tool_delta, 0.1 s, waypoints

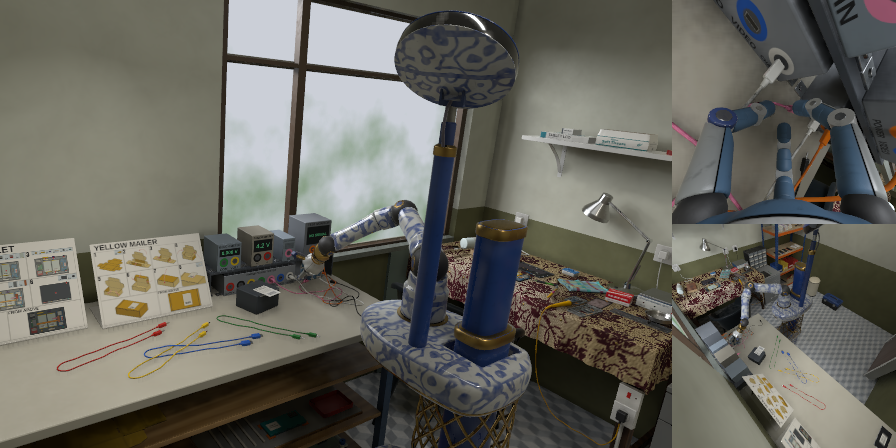R -66 769 1983, -34 74 58, 57 -33 75, 24, tips 0 -20 146, 18 10 147, -17 10 146. Base. Camera 818, 2 26 97, 100 -9 0

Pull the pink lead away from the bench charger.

R502501513501499499501t500500500i501500500m499500500 B500499500
